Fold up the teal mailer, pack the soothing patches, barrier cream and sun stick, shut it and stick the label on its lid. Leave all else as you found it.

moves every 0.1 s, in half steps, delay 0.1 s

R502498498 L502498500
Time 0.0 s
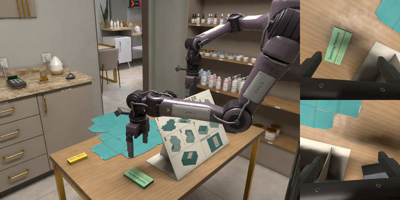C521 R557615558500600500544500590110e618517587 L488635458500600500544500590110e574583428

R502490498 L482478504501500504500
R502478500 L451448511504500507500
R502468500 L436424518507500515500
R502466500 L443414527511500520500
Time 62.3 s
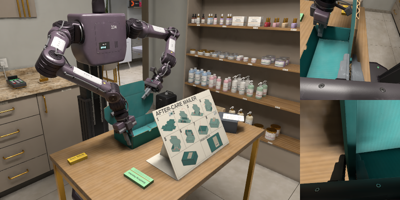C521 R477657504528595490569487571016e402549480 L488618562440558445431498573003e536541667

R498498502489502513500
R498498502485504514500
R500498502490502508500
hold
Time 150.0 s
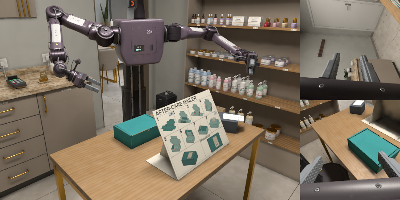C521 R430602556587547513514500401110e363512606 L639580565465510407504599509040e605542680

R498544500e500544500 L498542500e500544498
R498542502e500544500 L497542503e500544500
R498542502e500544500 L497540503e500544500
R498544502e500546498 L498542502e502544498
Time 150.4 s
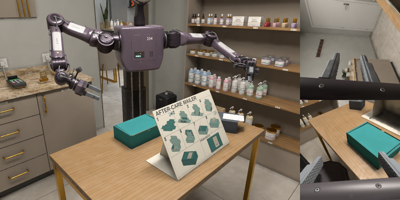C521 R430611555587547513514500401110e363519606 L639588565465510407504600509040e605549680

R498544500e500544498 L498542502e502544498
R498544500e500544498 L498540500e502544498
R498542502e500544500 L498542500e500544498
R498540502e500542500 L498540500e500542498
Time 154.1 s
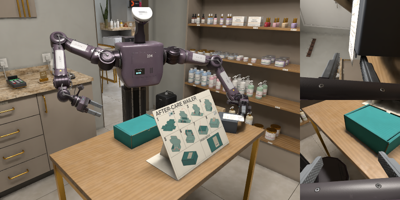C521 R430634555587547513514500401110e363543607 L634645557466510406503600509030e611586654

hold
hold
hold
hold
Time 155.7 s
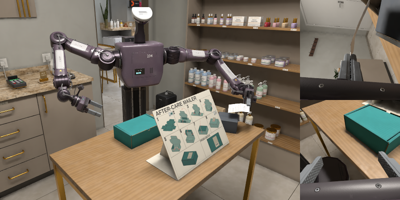C521 R430634555587547513514500401110e363543607 L638628555466510406503600509000e611577663

L389494515500508500500
L390496514500510500500
L392498512500510500500
L394500512500510500500
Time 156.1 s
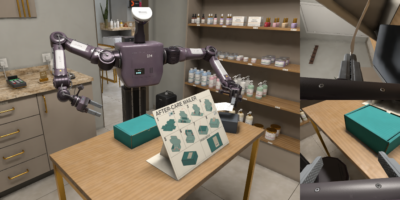C521 R430634556587547513514500401110e363543607 L614627558460509409503600509000e607574676

L394500512500510500500
L392498510500510500500
L392498502500510500500
R502498500498498502485 L393498491500510500500
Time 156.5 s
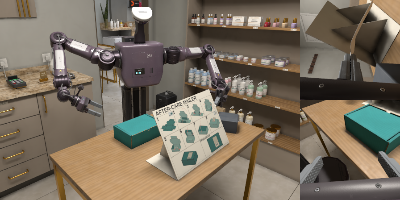C521 R430634555587547513514500401110e363543607 L590627561454510412504600509000e604572682

R525494492494492512500 L397500480500512500500
R552490486490484521471 L399500471500512500500
R564490484489480525500 L402500465500512500500
R562488482490480527471 L400500465500512500500
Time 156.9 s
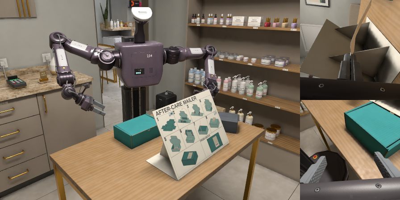C521 R438633553580557517523498403087e363543604 L567627555447510416505600508000e606573678

R559488481488482527500 L398498468500512500500
R560488482487480525484 L399496470500512500500
R562488482487480525500 L401498469500512500500e517518422
R559488481489482525485 L402500467500512500500
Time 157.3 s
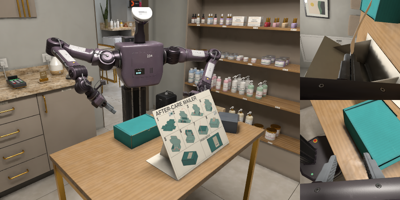C521 R451631548564574523538496408051e362550593 L545627548439509421505600508000e610577664

R553488482491484523500 L413498470500510500500
R546488484490486521500e541636390 L421500477500510500500
R539490489492486518485e556600403 L432498480500508500500
R531490493493488514500e551540425 L447498485500506500500
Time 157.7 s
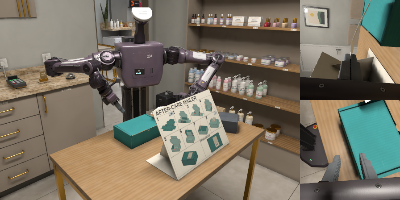C521 R463629544548584524549496413030e366574571 L526627541433509427506600507000e612581647

R523492495494492512500e536494449 L463498490500504500500
R520494498496494509500e529476457 L468498493500504500500
R520494496496492509500e532474458 L465498491500504500500
R521494493496492509500e534476461 L465498489500504500500
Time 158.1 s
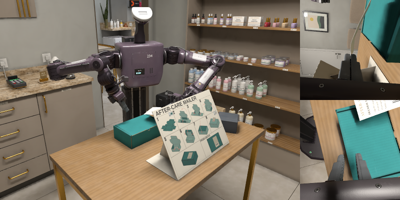C521 R468627542539589523555498417022e374576558 L517627538430510429506600508000e611583637

R528494489494492512478e543468453 L458502485500504500500
R542490486492488518500e568450438 L438510479500508500500
R551494489490484521500e586434437 L432522479500508500500
R557516506492486518500e587436450 L458544487
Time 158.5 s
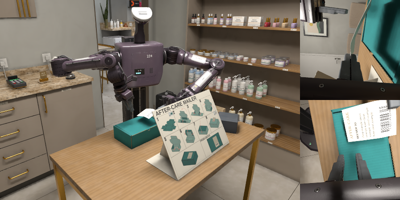C521 R476626539527594522562501422022e385568548 L505629534427510433506600507000e608587627

R554542523492490512500e574454465 L487558497498502498500
R534570525495496505500e547478479 L500552502
R514580517e524500488 L501538504500500500500
R502556510 L498518502
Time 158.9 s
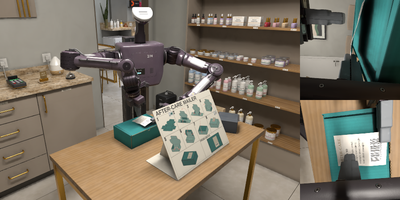C521 R486640542517597519567503426000e401558539 L502641533426509434507600506000e603594619

R499530504
R498516502
R498510502
hold
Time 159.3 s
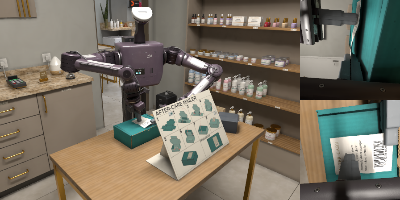C521 R485644543518596519567503425000e401560538 L501642533426510433507600507000e603595619

hold
L500492502500500500514
L500486502
L502486502
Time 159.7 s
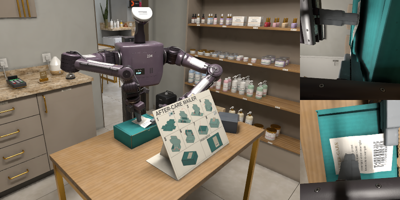C521 R485644543518596519567503425000e401560538 L501641533426510433507600507000e603594619

L505492503
L510496510
L516496517
L524496523
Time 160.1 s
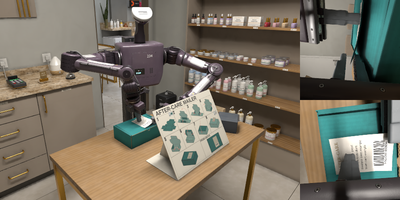C521 R485644543518596519567503425000e401560538 L503639534426510433507600507014e604593620

R500502502 L529496526
R502494502 L531496530
R505484497500500500520 L527494531
R518484482 L517496519
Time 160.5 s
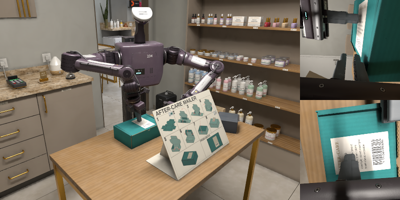C521 R486643542518596519567503425000e402560538 L510639539426510433507600507014e607591628

R530494469
R523506474 L500500500
R512512489
R502512500
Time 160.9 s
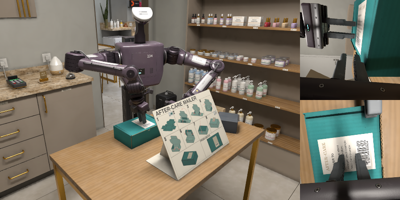C521 R491643537517596520567503425020e407559536 L511639541426510433507600507014e608590631

R498508502
R498496502
R498488502500500500540
R495484505500500500540
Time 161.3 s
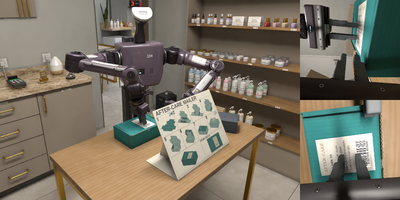C521 R491644537518596520567503426020e407560536 L511638541426510433507600507014e608590631

R490486510500500500540
R489492513500500500540
R492496510500500500540
R495500507500500500540
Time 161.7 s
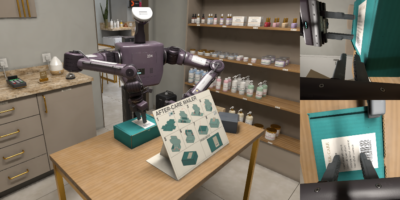C521 R489642539517596520567503425053e405559537 L511638541426510433507600507014e608590631

R498504502
R498508502
R498512502e506498499
R498512500
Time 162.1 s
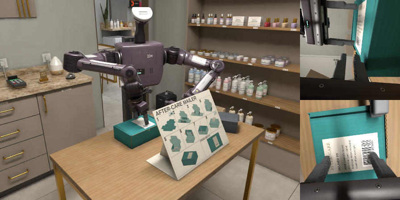C521 R489643539517596520567503425078e405560537 L511639541426510433507600507014e608590631

R500510500
R500508502
hold
hold
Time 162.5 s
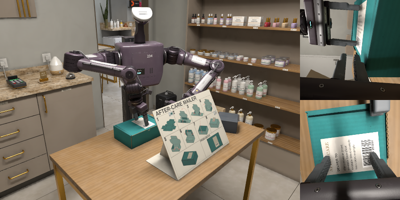C521 R489644539517597519567503425078e405559537 L511638541426510433507600507014e608590631

hold
hold
L500500502
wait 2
L500498500
hold
R498500502 L505494503500500500516
R498470502 L523476519
R496436501 L543454535500500500533
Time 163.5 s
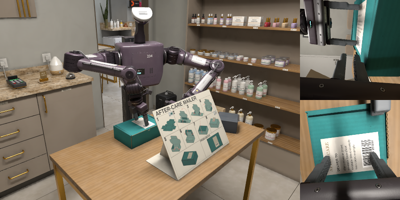C521 R489644539517597520567503425078e405559537 L511638541426510433507600507014e609590631

R491418498e491452514 L551440546e516450578
R487418495e492444518 L551440546500502500530
R485420489e493442522 L553444543
R482424486e492442526 L552444541500500500519
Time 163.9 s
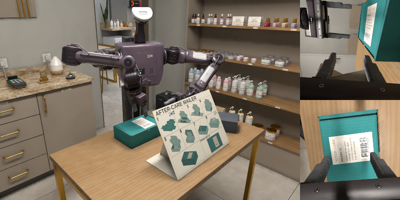C521 R487628538518597519567503425078e403551540 L522627549426510433507600507061e612580649

R482424484e493440530 L552442541
R482428486e496444530 L548446538
R488454494e500464518 L528468524
L508490508
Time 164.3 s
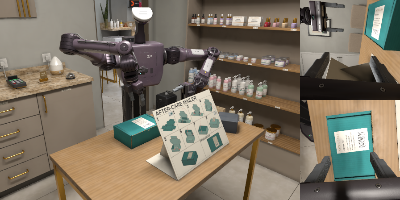C521 R483610534518596519567503425078e400537548 L535614559427510433507600507080e608574673

hold
hold
hold
hold
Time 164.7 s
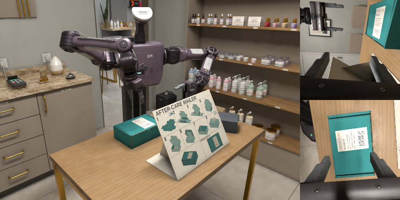C521 R483610534517596520567503425078e401536547 L535614559426510433507600507080e608574673

L497496505
R498498502
hold
hold
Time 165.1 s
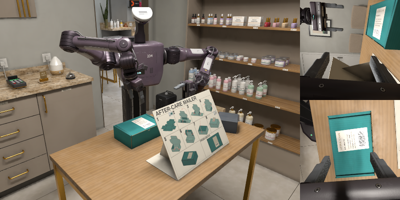C521 R483610534517597520567503425078e400536547 L535613559426510433507600507080e608574674

hold
hold
hold
hold
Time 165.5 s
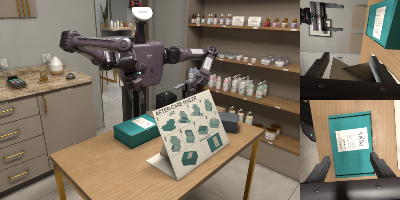C521 R483610534517597520567503425078e400536547 L535613559426510433507600507080e608574674

hold
hold
hold
hold
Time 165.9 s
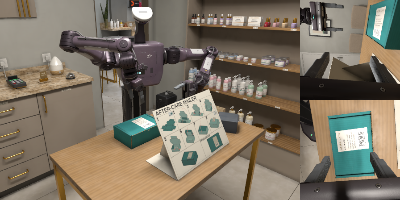C521 R483610534517597520567503425078e400536547 L535613559426510433507600507080e608574674

done
